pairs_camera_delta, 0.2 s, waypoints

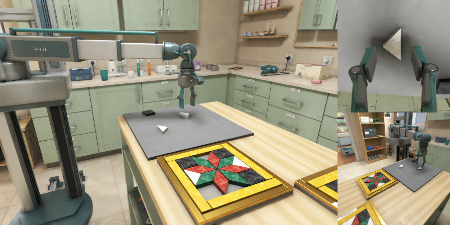R 84 -39 916, 2 94 33, -86 19 -48, 50. Base. Camera 346, -3 -94 -33

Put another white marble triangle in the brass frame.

position x=-3 y=+2 z=+13 rotation rx=+0.3 ry=+0.0 rz=+0.0 | base forward=+0 left=+0 turn_left=+0.0
